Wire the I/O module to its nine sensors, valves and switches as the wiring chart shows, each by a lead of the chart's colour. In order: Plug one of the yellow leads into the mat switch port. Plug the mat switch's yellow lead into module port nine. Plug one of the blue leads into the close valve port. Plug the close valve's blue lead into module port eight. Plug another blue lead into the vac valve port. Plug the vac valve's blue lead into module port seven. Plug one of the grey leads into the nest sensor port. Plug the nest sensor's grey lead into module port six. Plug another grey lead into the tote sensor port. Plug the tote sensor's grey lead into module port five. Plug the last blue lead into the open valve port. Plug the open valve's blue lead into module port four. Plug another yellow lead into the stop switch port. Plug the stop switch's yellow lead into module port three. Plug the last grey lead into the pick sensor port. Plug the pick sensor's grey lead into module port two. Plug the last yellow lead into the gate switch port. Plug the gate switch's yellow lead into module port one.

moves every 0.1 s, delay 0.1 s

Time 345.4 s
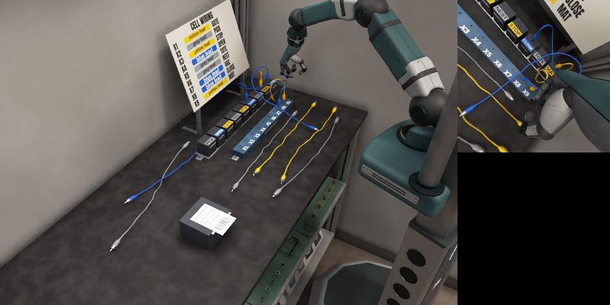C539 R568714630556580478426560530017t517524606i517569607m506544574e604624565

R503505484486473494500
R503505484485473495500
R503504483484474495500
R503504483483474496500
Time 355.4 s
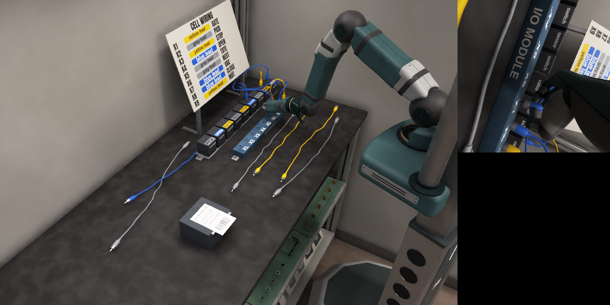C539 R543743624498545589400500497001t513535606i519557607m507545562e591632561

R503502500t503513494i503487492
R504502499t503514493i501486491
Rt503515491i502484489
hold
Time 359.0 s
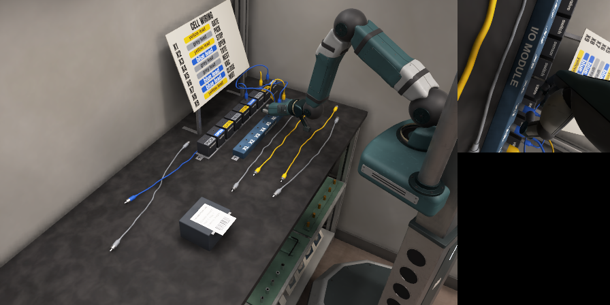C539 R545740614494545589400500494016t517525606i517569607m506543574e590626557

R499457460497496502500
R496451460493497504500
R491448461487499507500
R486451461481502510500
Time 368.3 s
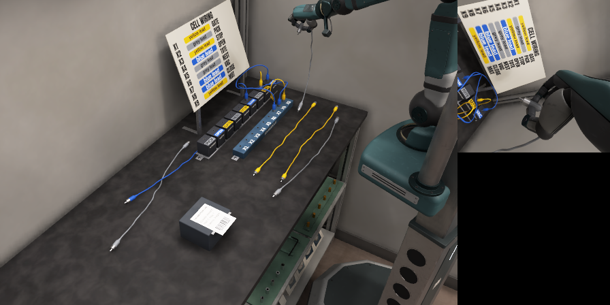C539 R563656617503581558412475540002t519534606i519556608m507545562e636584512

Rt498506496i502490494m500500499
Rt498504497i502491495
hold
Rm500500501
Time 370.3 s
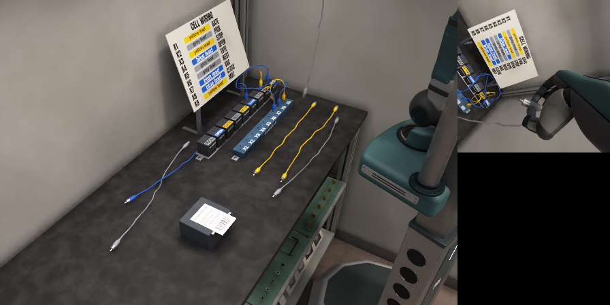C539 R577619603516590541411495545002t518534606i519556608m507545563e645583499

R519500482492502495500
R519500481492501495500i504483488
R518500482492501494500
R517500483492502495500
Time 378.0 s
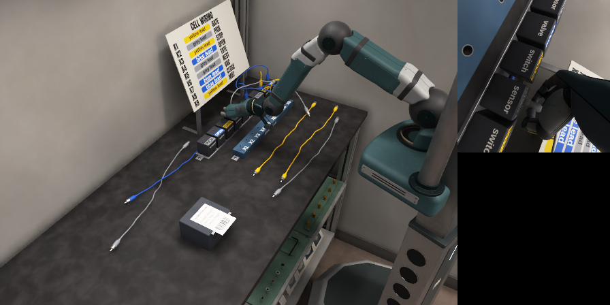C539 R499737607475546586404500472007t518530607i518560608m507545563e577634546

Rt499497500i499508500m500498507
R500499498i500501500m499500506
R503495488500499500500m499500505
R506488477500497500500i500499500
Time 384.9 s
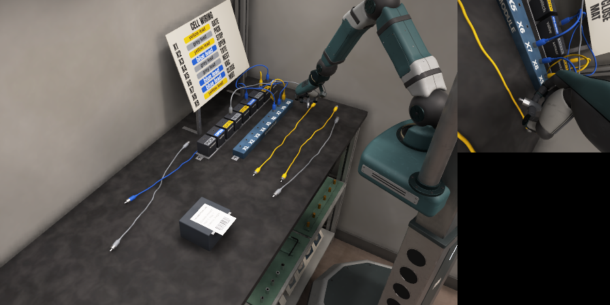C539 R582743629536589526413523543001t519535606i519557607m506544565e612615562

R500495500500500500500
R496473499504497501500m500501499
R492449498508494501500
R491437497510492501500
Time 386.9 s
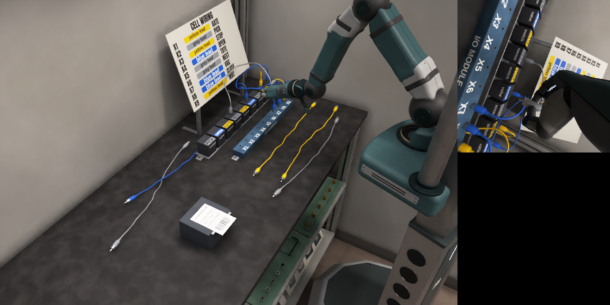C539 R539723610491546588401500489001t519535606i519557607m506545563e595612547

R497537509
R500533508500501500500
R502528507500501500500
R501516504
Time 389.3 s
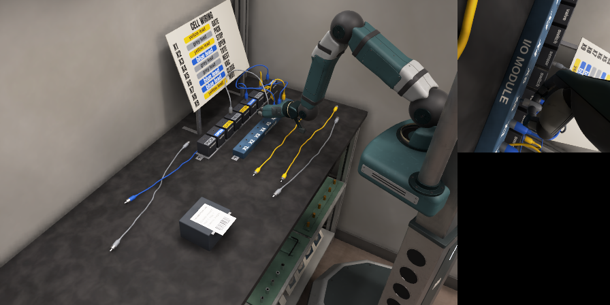C539 R538743615491545589400500491001t518535606i519557607m506545563e587630557

R504505497
R503509498
R502512499
R502512499
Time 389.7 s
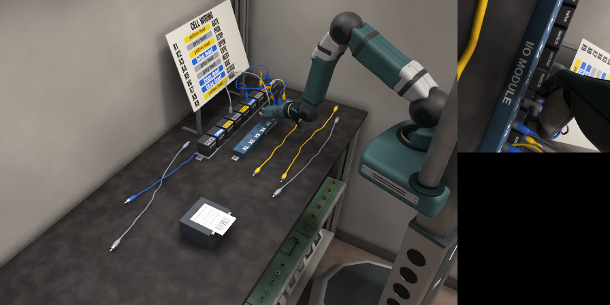C539 R538744614491545589400499491001t516535605i519558608m506545563e587632557

R502510499
Rt503513493
R502501499
R502497499
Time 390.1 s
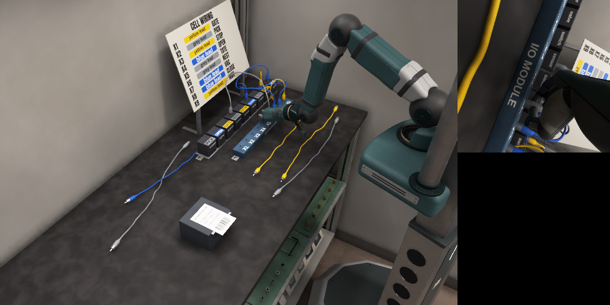C539 R539746614492545589400500491001t516535605i519558608m506545563e587633557

R502497499
R502497499i503483489
hold
hold
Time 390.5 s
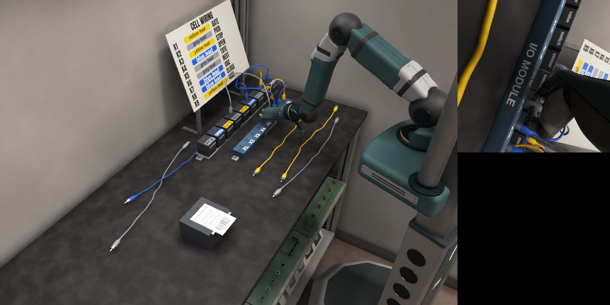C539 R539745614492545589400500491001t517535605i519558608m506545563e587632557

Rt501510495i502487492
Rt500504498i500495497
Rt500499500i500501500
Rt499496501i498503499
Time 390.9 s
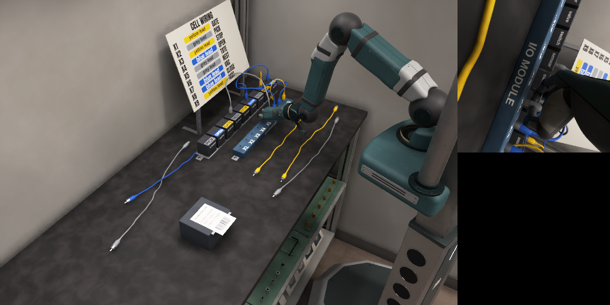C539 R539745614492545589400500491001t518535606i520558608m506545563e587632557

Rt499495501i499505500
Rt499490501i498511499m500499505
Rt500492501m500500506
Rt500495500i499506499m500500507
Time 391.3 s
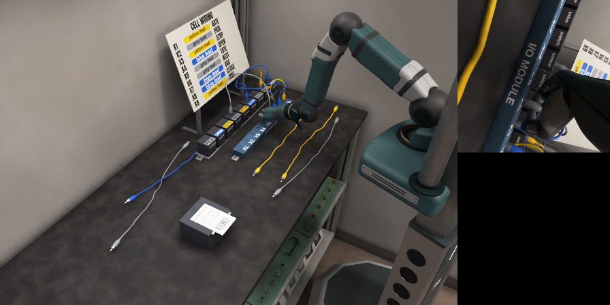C539 R539745614492545589400500491015t516526607i517569608m506544567e587631557

Ri500501500m500500506
Ri500499500m500499505
R500499498
R501495487500498500500m500500502
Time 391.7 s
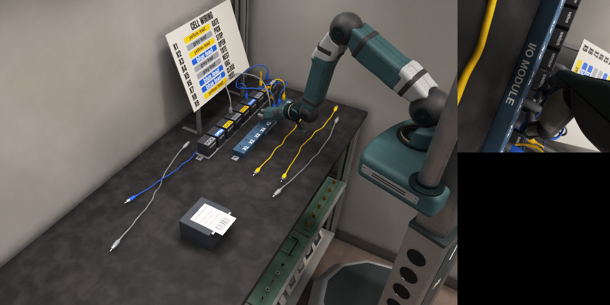C539 R539745614492545589400500491017t517524607i517570608m506543573e587631557

R502488475500497500500
R503477466500496500500
R504466462500495500500
R509455467499496500500
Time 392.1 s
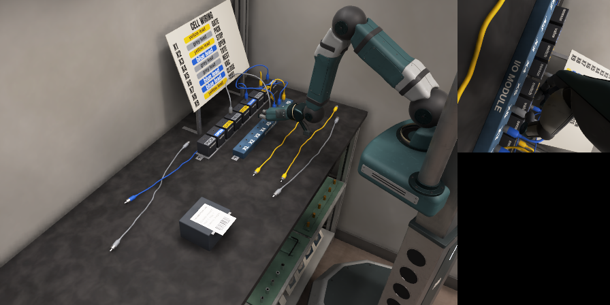C539 R540735600486545588401500484017t517524607i517569608m506544574e588621550

R516447475
R527447491497503500500
R538454506495508499500
R549471518493512499500
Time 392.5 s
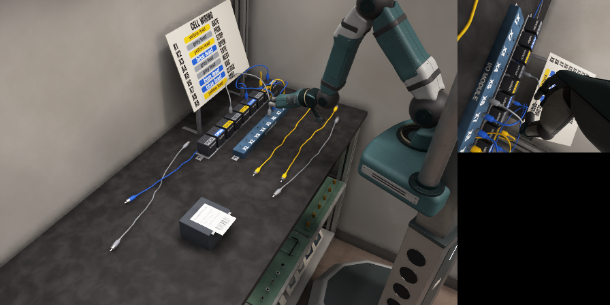C539 R551714595490549587401500488017t517524607i517569608m506544574e604600538

R556489524492515498500
R559502528491517498500
R560509529491518498500
R560513528491518499500
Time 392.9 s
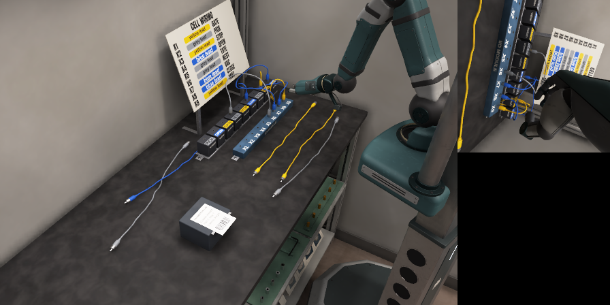C539 R575713605510559580401502511017t517524607i517569608m506544574e616595539

R558515526492518500500
R553520522493516500500
R546525517495514500500
R537530511498511501500
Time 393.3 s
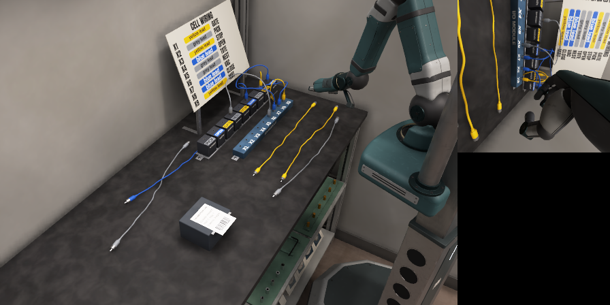C539 R596722613527567569406504533017t517524607i517569608m506544574e621598547

R530533506500508501500
R523533503501506501500
R519533501501505501500
R517533499501505501500
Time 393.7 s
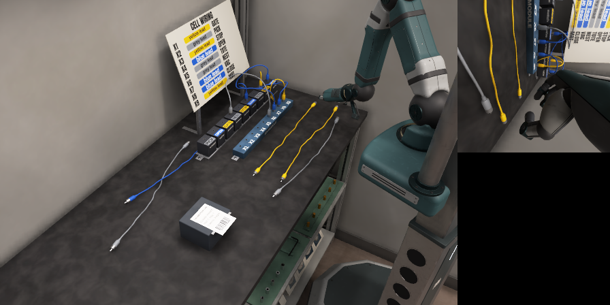C539 R606736614532568566409502542017t517524607i517569608m506544574e620609561

R516531498502504502500
R510519499
R504506500500501500500
hold
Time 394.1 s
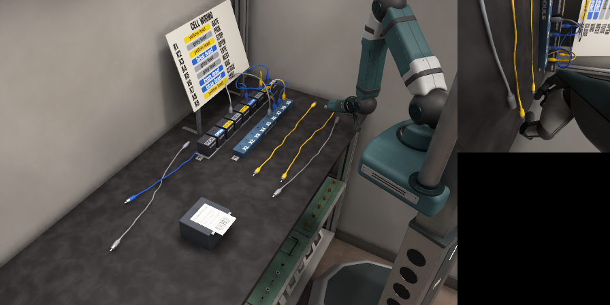C539 R611745614534567566411500545017t517524607i517569608m506544574e620618569

R500500500500500500500
hold
R500502500
R499510498
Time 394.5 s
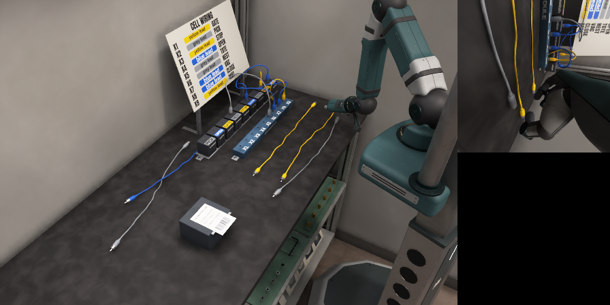C539 R611745614534567566411500545017t517524607i517569608m506544574e620618569

R498518497500499500500
R498520498
R499518498
R500515499
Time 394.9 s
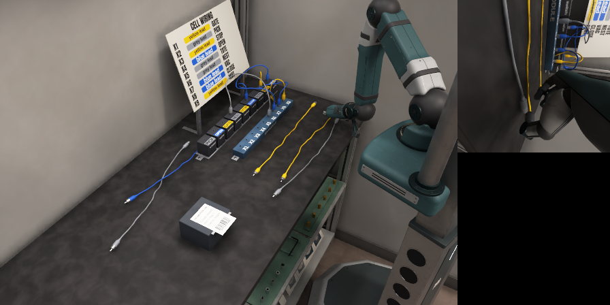C539 R610753613533567566411500545017t517524607i517569608m506544574e618626573

R500513499
R500508499
hold
hold
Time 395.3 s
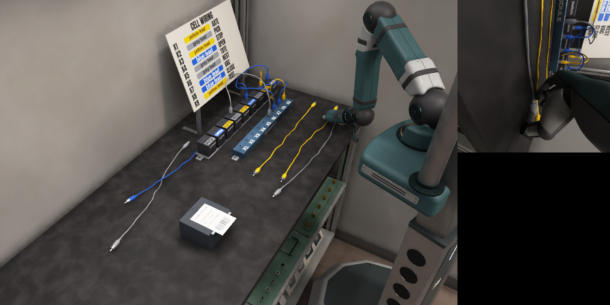C539 R610756613533567567411500545017t516524606i517569608m506544574e617630575

Rt502505500i501495500
hold
hold
Ri501495500
Ri501495500
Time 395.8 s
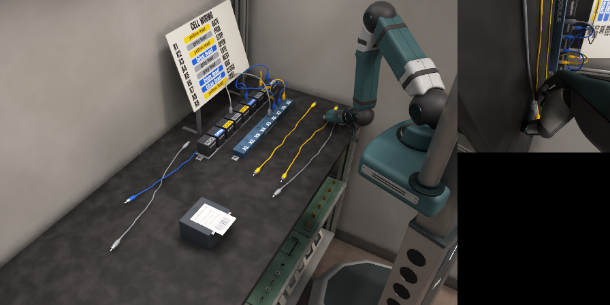C539 R610756613533567567411500545011t517529606i518566608m506544574e617630575

Rt500497500
Ri500495500
Ri500495500
R501502500i500495500
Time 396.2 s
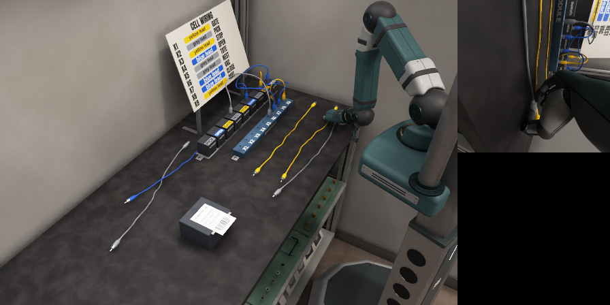C539 R610756613533567567411499545011t517527606i518562608m506544574e617630575

Rt500499500i501495500
Ri501494500
hold
Ri501494499
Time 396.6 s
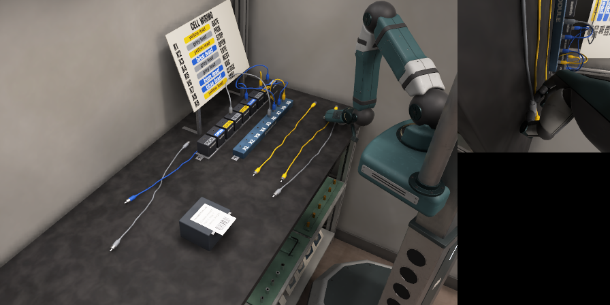C539 R610756613533567567411499545010t517526606i518558608m506544574e617630575

Ri501494499
hold
Ri500495499
Ri500495499
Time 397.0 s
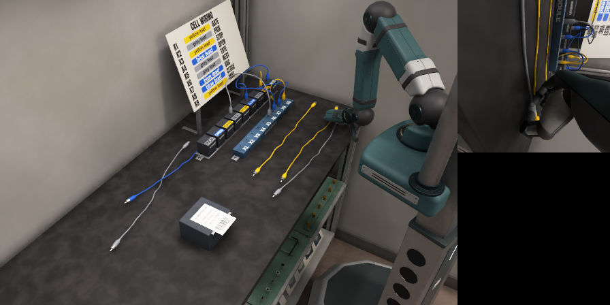C539 R610756613533567567411499545008t517526606i519554608m506544574e617630575

Ri501495499
hold
Rt501504499i501497498
Rt501511497i502491495m500500497
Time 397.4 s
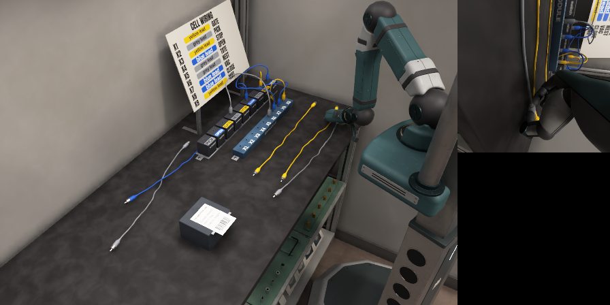C539 R610756613533567567411499545007t517525606i519552608m506544574e617630575

Rt502517493i503486490
R501499499t502518492i504483489m500500497
R500492501t502518490i504481486m500500497
R500482501t502518489i505479485m500500497
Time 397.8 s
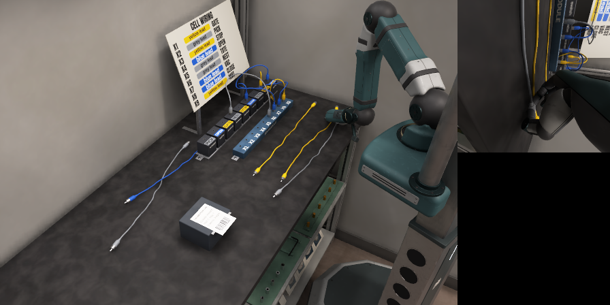C539 R610755613533567566411500545003t518530608i519554610m506544571e617628574

R501471500t501514491i504482487m500500497
R501474499t500510493i503485490m500500497
R500487500t500508494i503487492m500500497
Rm500500497
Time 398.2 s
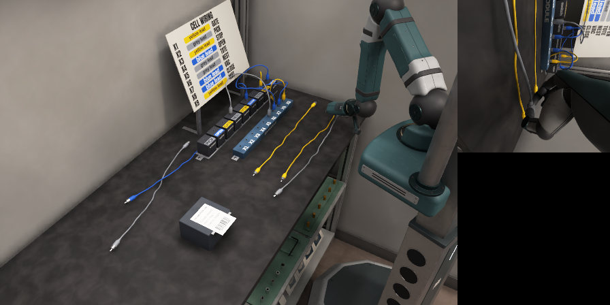C539 R610745612533567566411500545003t518531608i519554610m507544567e619619569

Rm500500497
hold
hold
R491475500496498498500m500501498
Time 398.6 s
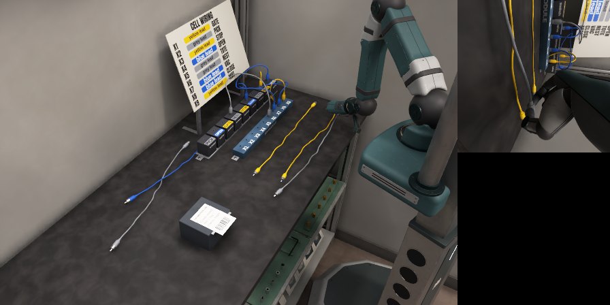C539 R610745613533567566411500545003t518531609i518554610m507544564e619619569

R483451499491496497500
R483441496489498499500t500509494i503486491
R488443497489502502500t500511493i503484490
R495447500489507506500t500512492i504483488
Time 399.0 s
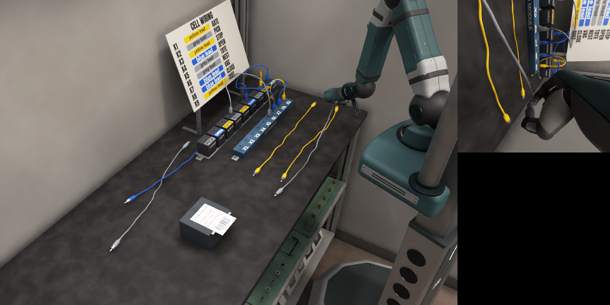C539 R604726612532574559409507542003t518531608i518554610m507545562e625596545

R501450501490513510500t501514491i504481487
R507453501491517513500t501516489i504480485
R510456502491520515500t501515490i504481486
R513457503491521515500t500513491i504482487
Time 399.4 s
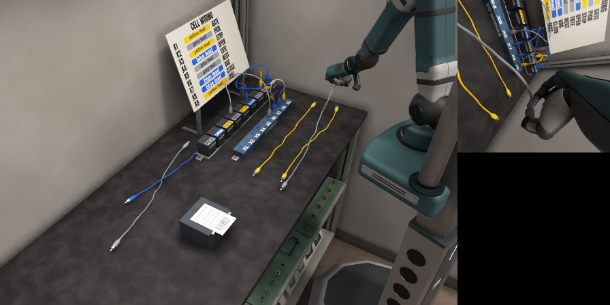C539 R605706611530586541419500558003t519531609i519554610m507545562e634586525

R514458503492521515500t500514490
R514458503492522515500t500512492i503483488
R514459502492522515500
R515458502493522515500t500508494i503486491
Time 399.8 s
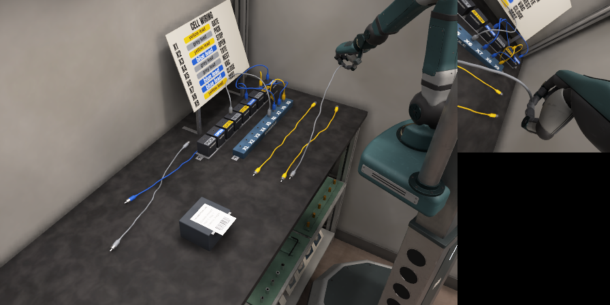C539 R610688611519596522443493582003t518531608i519554610m507545562e640583511

R515458502494522515500t500510493i503484489
R516459502494522514500i503485490
R515460502494522514500i503484489
R515460502494523514500t501512492i504483488
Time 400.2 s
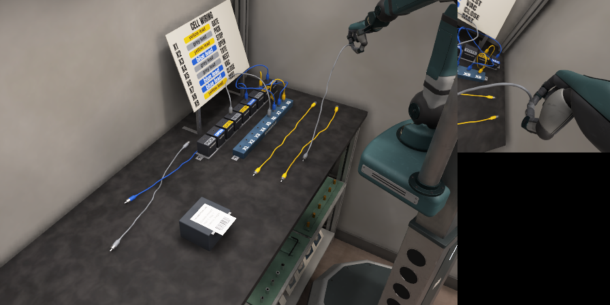C539 R615672611504599510470491595003t518531608i518554610m507545562e642583503

R516459501494523514500t501514490i505481486
R515459500495523514500t500512492i503483488
R515460500495523514500t500514490i504481486
R515460501495523514500t501516489i505480485
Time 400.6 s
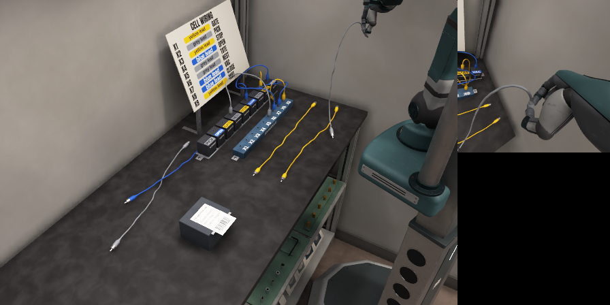C539 R620655611485599504505497600003t519531609i518554610m507545562e643583496

R515462501496521513500t501514490i504481486
R510476500498513508500t501516490i505480485
Rt501515490i505480486
Rt500513491i504482487
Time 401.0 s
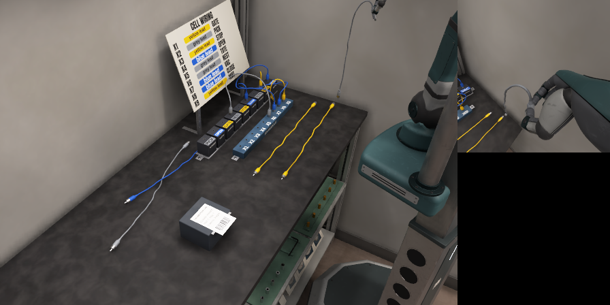C539 R625640611468595505533506594003t519531609i518554610m507545562e643584492

Rt500509493i503486490m500501499
R500500500500500500500t500507494i503487491m500501500
R500500500
hold
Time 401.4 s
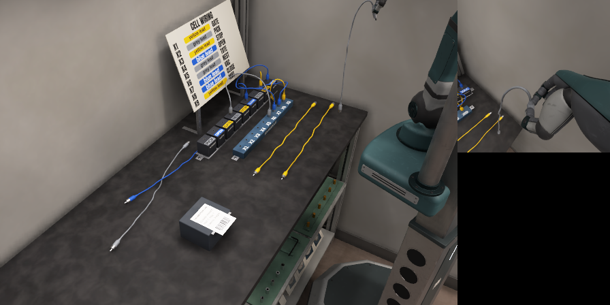C539 R625640611468595505533506594004t519531608i519554610m507546562e643584492

hold
hold
hold
hold
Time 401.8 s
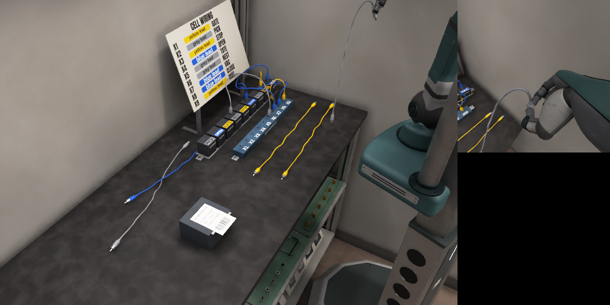C539 R625640612468595505533506594004t519531609i518554610m507546562e643584493

hold
hold
hold
hold
